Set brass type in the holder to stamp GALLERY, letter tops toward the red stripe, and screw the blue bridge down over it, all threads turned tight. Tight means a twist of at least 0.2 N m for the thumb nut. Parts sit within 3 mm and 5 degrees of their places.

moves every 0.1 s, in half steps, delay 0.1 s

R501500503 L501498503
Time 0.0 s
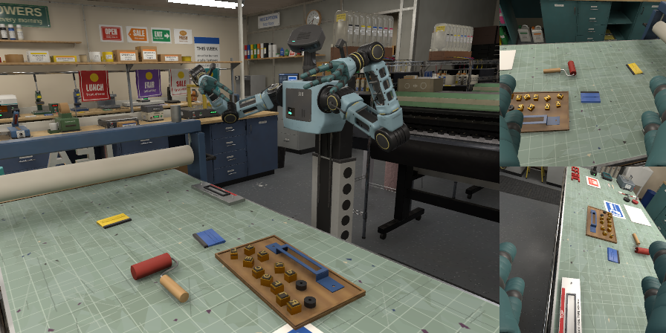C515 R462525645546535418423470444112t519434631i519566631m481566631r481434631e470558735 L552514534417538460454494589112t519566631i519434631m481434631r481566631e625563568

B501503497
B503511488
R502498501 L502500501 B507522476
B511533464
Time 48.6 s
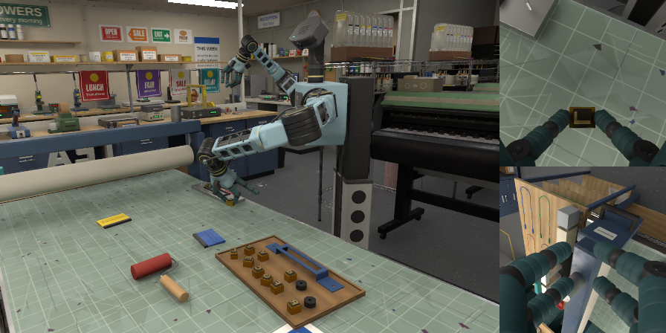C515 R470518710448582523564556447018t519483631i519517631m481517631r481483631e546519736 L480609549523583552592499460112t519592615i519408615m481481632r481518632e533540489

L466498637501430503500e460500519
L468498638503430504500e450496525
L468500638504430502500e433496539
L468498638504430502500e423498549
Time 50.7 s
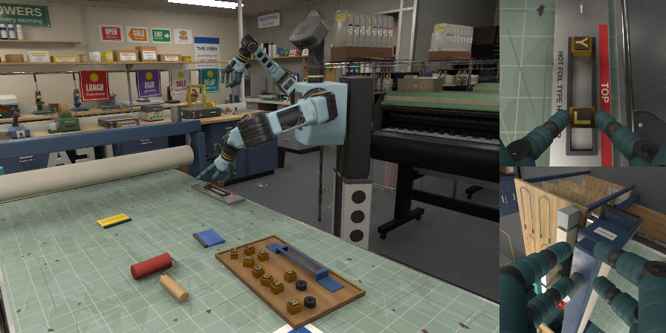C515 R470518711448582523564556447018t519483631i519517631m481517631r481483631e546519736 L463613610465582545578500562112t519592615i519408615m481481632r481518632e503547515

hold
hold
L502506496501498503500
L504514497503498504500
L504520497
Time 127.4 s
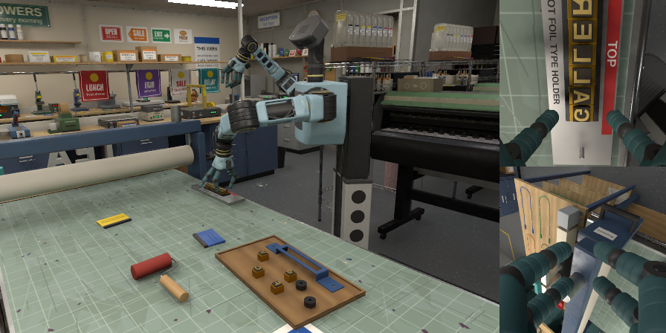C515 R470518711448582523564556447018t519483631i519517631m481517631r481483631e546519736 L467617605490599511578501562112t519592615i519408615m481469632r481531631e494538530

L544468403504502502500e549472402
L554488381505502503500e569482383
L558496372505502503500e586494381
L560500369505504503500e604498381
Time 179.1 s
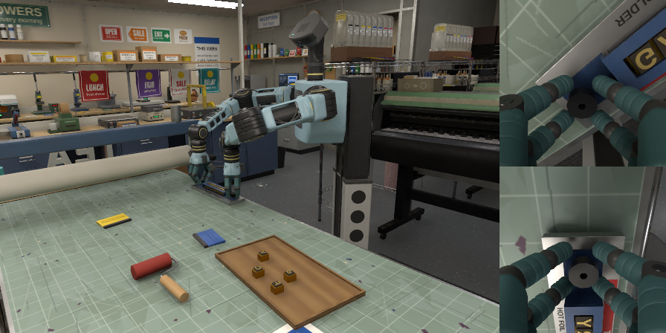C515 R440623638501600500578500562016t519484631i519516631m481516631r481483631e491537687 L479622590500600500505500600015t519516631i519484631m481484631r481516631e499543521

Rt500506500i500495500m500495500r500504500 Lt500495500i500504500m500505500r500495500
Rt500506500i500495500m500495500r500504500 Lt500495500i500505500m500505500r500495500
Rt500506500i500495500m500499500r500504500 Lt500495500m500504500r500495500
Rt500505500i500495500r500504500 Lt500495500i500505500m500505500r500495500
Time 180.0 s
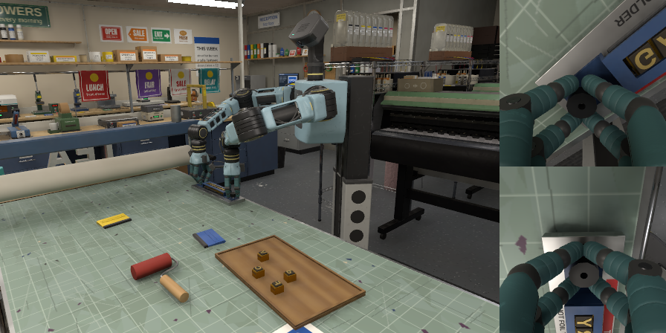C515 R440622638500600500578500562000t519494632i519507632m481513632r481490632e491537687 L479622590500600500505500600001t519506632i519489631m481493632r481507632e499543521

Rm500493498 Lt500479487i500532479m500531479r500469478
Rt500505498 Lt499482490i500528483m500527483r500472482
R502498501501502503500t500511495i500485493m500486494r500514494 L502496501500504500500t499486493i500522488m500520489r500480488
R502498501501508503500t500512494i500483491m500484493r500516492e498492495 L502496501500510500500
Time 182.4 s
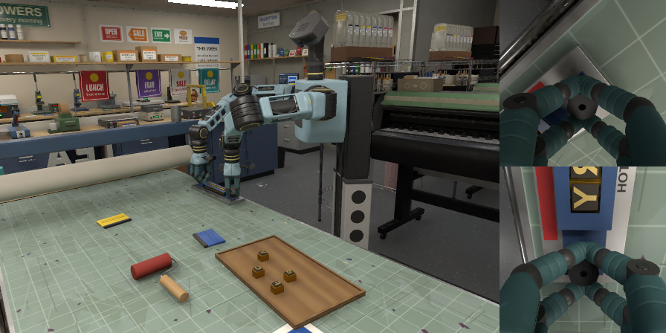C515 R441623638500600500417500444000t520499629i519505631m481505629r481497629e491532684 L479623590500600500487500401000t519501629i519495630m481497630r481504630e496534524

R499496502500636500500 L504498502500636500500e496490507
R499496502500638500500i500468477 L504496502500636500500
R499496502501638503500r500526482e498506499 L504496502498636499500
R499496502501638503500 L504496502498636499500
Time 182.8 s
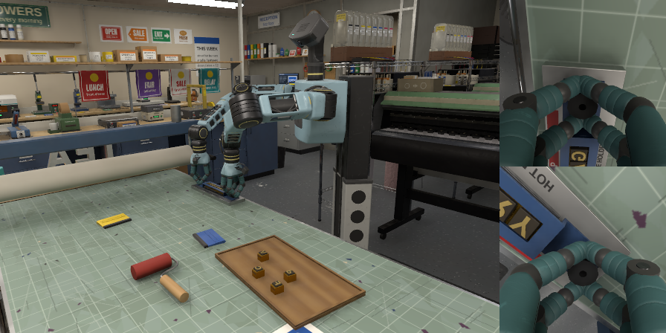C515 R441623638501600500402501522000t520498629i519506632m481504629r481497629e490531684 L479623590500600500420500441000t519501629i519495630m481497630r481504630e496532524

R499496502499636502500e500508504 L504496502500636500500e497490505
R499496502500636500500 L503496499500636500500
R499496502500636500500 L503496499500636500500
R499496502502636501500 L503496499500636500500
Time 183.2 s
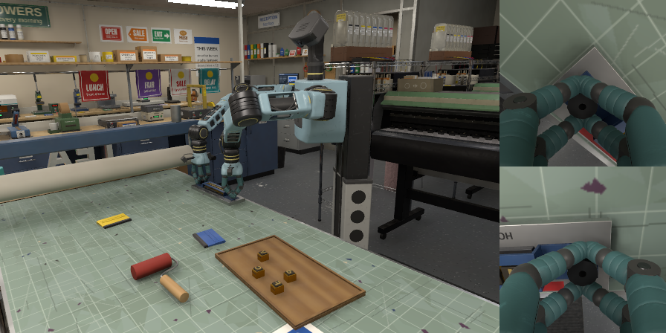C515 R441623638500600500449501586000t520498629i519507632m481504628r481496629e491532684 L479623590500600500401500517000t519501629i519495630m481497630r481504631e496531525

R499496502502636501500 L503496499500636500500e499492506
R499496502502630501500e498484483 L503496499500628500500
R498496504499592502500 L502496501499592502500m500527481
R498496504499550502500
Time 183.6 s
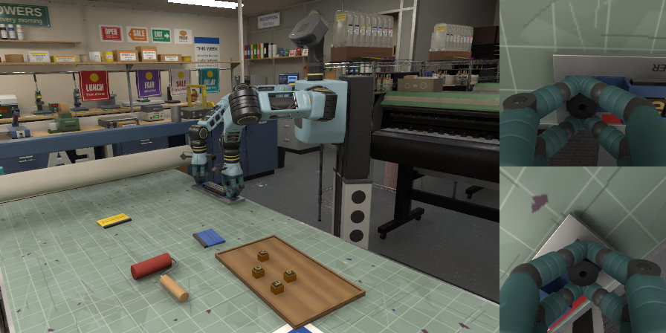C515 R441623637500600500526500597000t520498629i519507632m481503628r481497629e491531684 L479623590500600500444500583000t519501629i519494630m481497630r481504631e496530526

hold
L503496499500502500500t499488493i500523486m500520487r500477486
Li500521488m500519489r500478487
Li500522487
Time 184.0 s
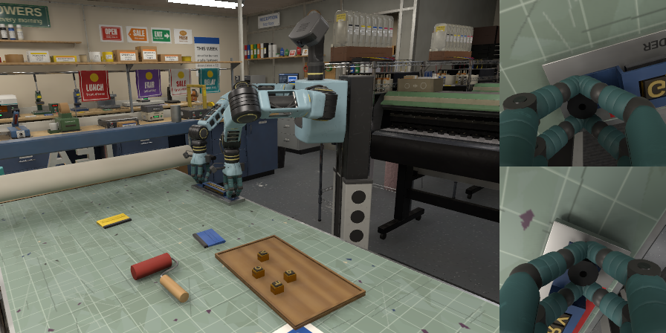C515 R441623637500600499547501588000t520498629i519507632m481503628r481497629e490529683 L479623590500600500462500593000t519501629i519494631m481497630r481504631e495529526

R498496504500498500500t499518489m500477484r500525482 Lt499488494i500521488m500518489r500478487
R498496504500496500500t499511493i500475484m500484490r500517489 L502496501500498500500t499494496i500514492m500511493r500486491
R498496504500486500500t499497499i500493494m500500499r500501498 L502496501500488500500t499506500i500501498m500498499r500500497
R498496504502450501500t499487502i500507499m500511503r500489502 L502496501500450500500t499514501i500490500m500488501r500510500
R498496504502406501500t499487502i500509499m500513503r500487502e500510500 L502496501500408500500t499515502i500487501m500486502r500513501
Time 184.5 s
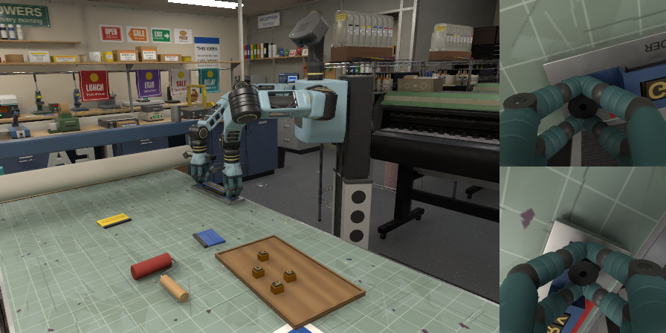C515 R441623637500600500543500590000t519496629i519508631m481503628r481496629e490530683 L479623590500600500459500591000t519504629i519495629m481497629r481504630e495529526

R500496504500374500500t499489502i500508500m500515503r500486502 L502496501500376500500t500514502i500486502m500485502r500514502
R500498504500362500500m500513502r500488501e502510505 L502500501500364500500t500506501r500510501
R502500501498360499500m500506501r500493501 L502500501500362500500t500501500i500498500m500497500r500503500
R503498499500360500500m500501500r500499500 L502500501500362500500t500498500i500501500m500501500r500499500e499504502
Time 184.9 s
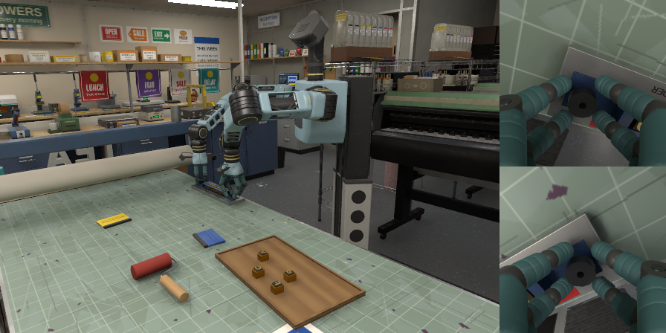C515 R440623638500600500474500597015t518484631i519516631m481518631r481482631e491531684 L479622590500600500409500542020t518518631i519482631m481482631r481518631e496531525

R503498499500360500500m500498500r500503500 L503498499500362500500
R503498499500360500500m500497500e503510504 L502498501500362500500
R502500501500360500500m500498500 L503500499500362500500
R502498501500360500500 L502500501500362500500
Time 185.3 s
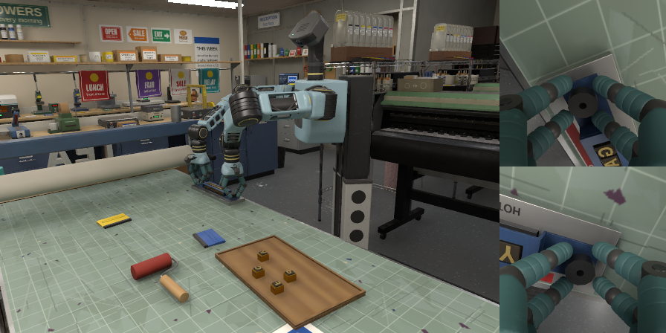C515 R440622638500600500411500546016t518484631i519516631m481517631r481483631e491533685 L479622590500600500407500463017t518516631i519483631m481483631r481517631e496531525

R502498501500362500500e501510503 L503500499500360500500e502510496
R503500499500362500500 L502498501500360500500
R503500499500362500500e499508497 L502498501500360500500
R503500499500360500500 L502498501500362500500
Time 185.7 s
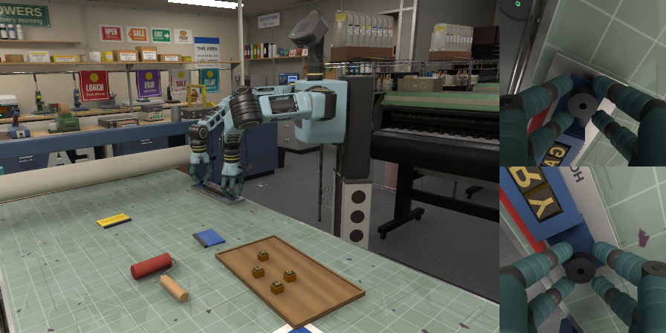C515 R440623638500600500406500465016t518484631i519516631m481516631r481484631e491534686 L479622590500600500465500406016t518516631i519483631m481484631r481516631e496533524

R502498501500360500500 L503500499500362500500e501508498
R502498501500360500500 L503498499500362500500
R504498502500362500500e500506500 L503500499500362500500
R503498499500362500500 L502498501500362500500
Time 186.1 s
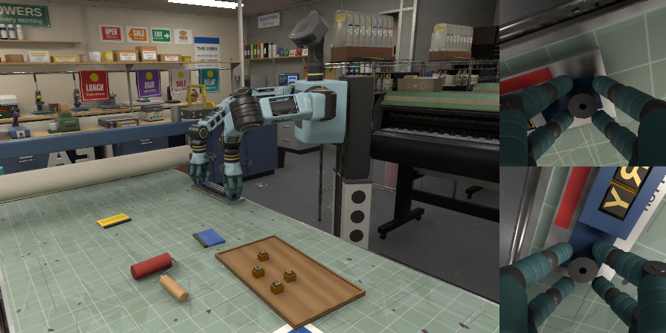C515 R440623638500600500462500407016t518484631i519516631m481516631r481484631e491536687 L479622590500600500545500411016t518516631i519484631m481484631r481516631e497535523

R503498499500362500500 L502500501501362503500
R503498499500360500500e499506497 L502498501501362503500e503508495
R502498501500360500500 L503500499499360502500
R502498501500360500500 L503498499500360500500
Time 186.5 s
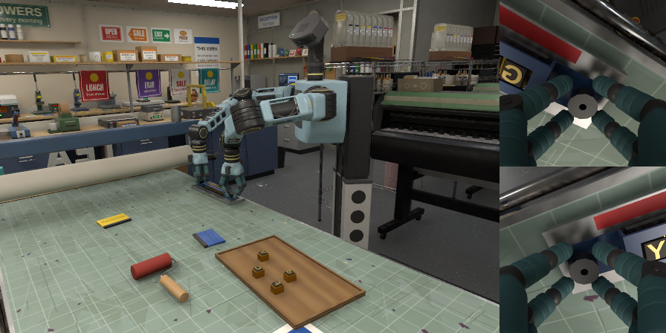C515 R440623638500600499543499410016t518484631i519516631m481516631r481484631e491537687 L479622590500600500596500472016t518516631i519484631m481484631r481516631e497538522

R502498501502362501500e501504498 L503500499500362500500
R502500501502362501500 L502498501502362501500
R503500499500360500500 L502500501502362501500e503514499
R503500499500360500500 L502498501501362503500
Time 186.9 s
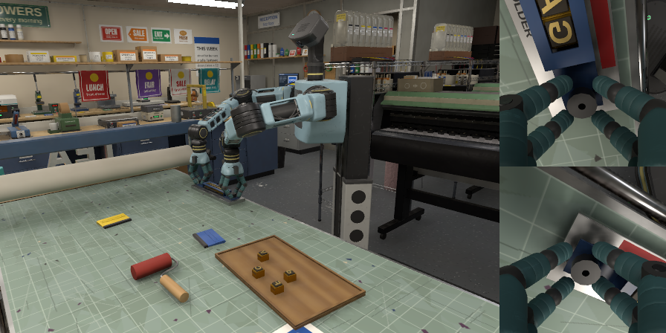C515 R440622638500600500595500470016t518484631i519516631m481516631r481484631e491537687 L479622590500600500586500552016t518516631i519484631m481484631r481516631e498540522

R503498499500360500500e501502498 L503500499500362500500
R502498501499368502500 L503498499500368500500
R504498502500408500500 L501498498500406500500
R502498501500452500500 L503500499
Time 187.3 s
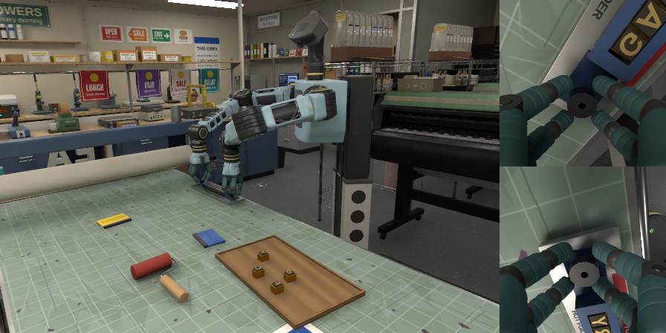C515 R440622638500600500587500548016t518484631i519516631m481516631r481484631e492538687 L479622590500600500522500598016t518516631i519484631m481484631r481516631e499542521

hold
hold
L502498501500500500500
Rt500505500i500495500m500495500r500505500 Lt500495500i500505500m500505500r500495500
hold
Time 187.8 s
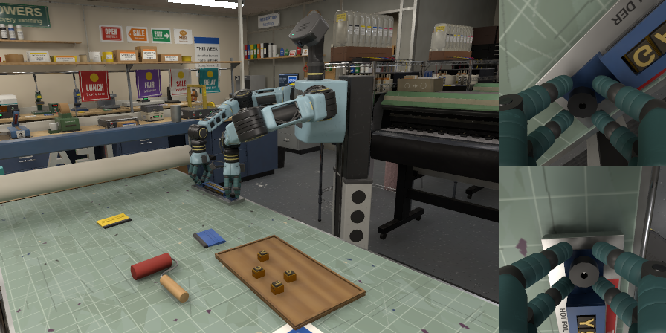C515 R440622638500600500581500559016t518484631i519516631m481516631r481484631e492538687 L479622590500600500510500600016t518516631i519484631m481484631r481516631e499543520

Rt500505500i500495500m500495500r500505500 Lt500495500r500495500
Rt500505500i500495500m500499500r500505500 Lt500495500i500505500m500505500r500495500
Rt500505500i500495500r500505500 Lt500495500i500505500m500505500r500495500
Rt500505500i500495500r500501500 Lt500495500m500505500r500495500
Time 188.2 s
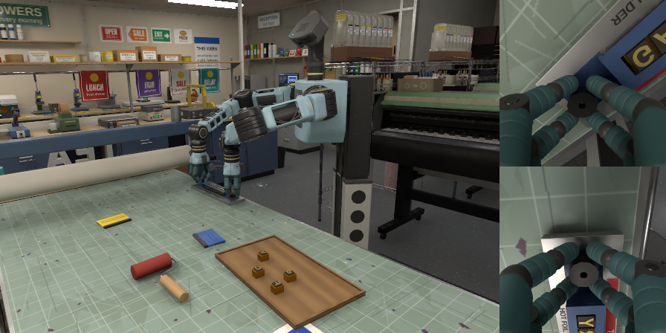C515 R440622638500600500581500559004t518490631i519510631m481513632r481489631e492538687 L479622590500600500510500600005t518510631i519489631m481489631r481510631e499543520

Rt500505500i500495500 Lt500500499i500505500m500505500r500495500
Rt500502499i500496498m500493498r500506498 Lt500499500i500503500m500503500r500497500
Rt500508495i500486492m500483492r500516492 Lt500491496i500513494m500513494r500487494
Rt500503498i500494497m500491497r500508497 Lt500482492i500523486m500524486r500476486
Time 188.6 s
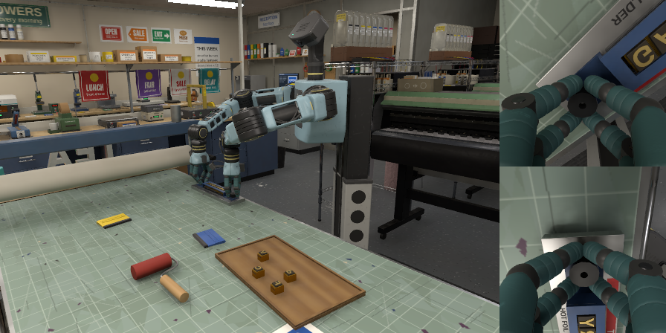C515 R440622638500600500581500559000t518494631i519507631m481513631r481490631e492538687 L479622590500600500510500600000t519508631i519492632m481492632r481507632e499543520

Ri500496498m500494498r500506498 Lt500477487i500531479m500532478r500469478
R502498501500502500500t500509496i500486493m500485494r500515493 L502500501500504500500m500530479
R504498502500508500500t500517490i500475484m500474485r500526484 L502498501500508500500m500527481r500472480
R504498502500522500500t500520488i500470480m500469481r500531480 L502498501500522500500e496490503
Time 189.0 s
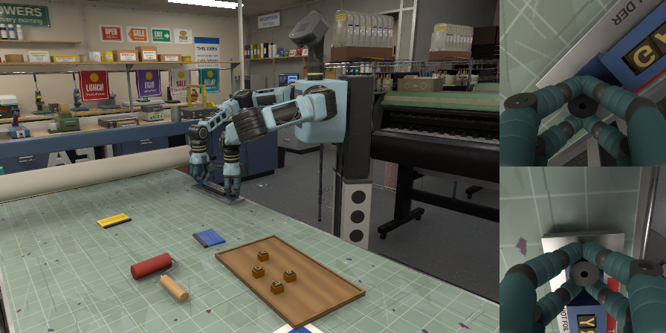C515 R440622637500600500581500558000t518494630i519506630m481508630r481494630e492538687 L479622590500600500511500599000t519503629i519496630m481497629r481504630e499543520

R501498503499540502500m500472481r500528481 L502498501499540502500
R501498503499574502500e497498496 L502498501499574502500
R501498503500606500500 L502498501500604500500
R501498503500628500500 L502498501500626500500
